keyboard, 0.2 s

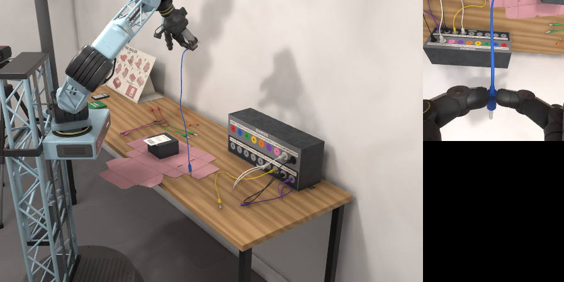R -89 522 2020, 42 85 32, -60 0 80, 6, tips 0 -17 158, 30 105 172, 0 12 160, -30 95 176. Base. Camera 1112, 0 42 91, 100 0 0

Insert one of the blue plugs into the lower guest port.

> f13 w2 x6
